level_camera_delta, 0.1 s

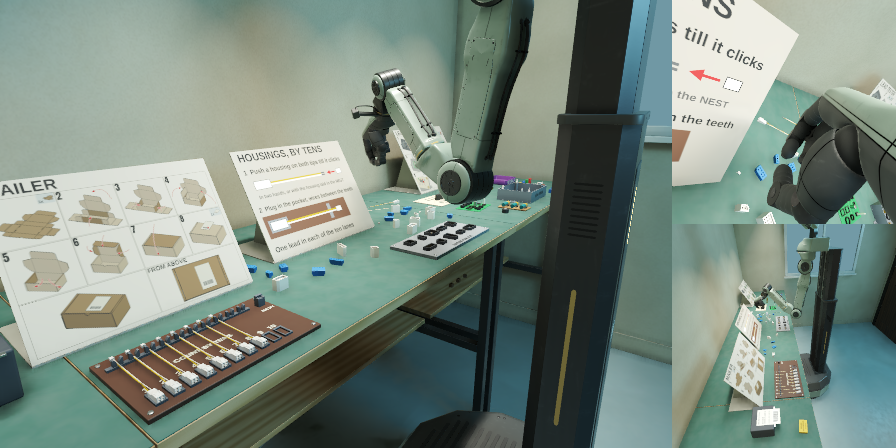R 123 181 1321, 15 99 4, -25 0 97, 1, tips 22 41 129, 24 71 131, 8 52 89, -13 48 79. Base. Camera 1157, 0 26 96, 100 2 0

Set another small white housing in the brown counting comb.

R523526540501516498500t500500500i500500500m500500500r500501499 B500500500
